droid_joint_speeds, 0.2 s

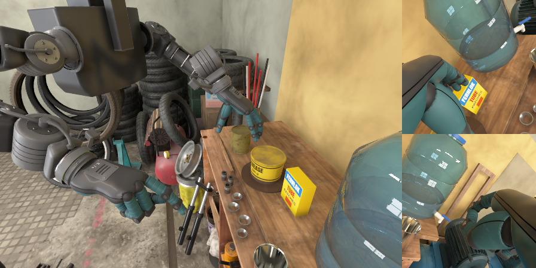R joints 10 108 -36 127 2 -20 99, 496 -400 314, 39 5 -92, 91 10 40, 0, tips 33 78 95, 29 110 121, 6 40 64, -10 37 59. L joints 54 7 -58 98 18 -100 60, 544 -49 311, 0 0 -100, -100 0 0, 96, tips 15 12 123, 21 -106 124, 4 -106 125, -13 -107 122. Torso joints 474. Base. Camera 695 -572 622, -40 77 -50, 90 44 -4

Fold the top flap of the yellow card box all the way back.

[0.18, -0.75, 0.01, -0.01, 0.73, -0.50, -1.33, 1.00, 0.000, 0.000, 0.000, 0.000, 0.000, 0.000, 0.000, 0.000, 0.000, 0.000, 0.000, 0.000, -0.01, 0.00, -0.01, -0.01, -0.01, 0.01, 0.00, 0.00, 0.000, 0.000, 0.000, 0.000, 0.000, 0.000, 0.000, 0.000, 0.000, 0.000, 0.000, 0.000, 0.007, 0.000, 0.000, 0.00]
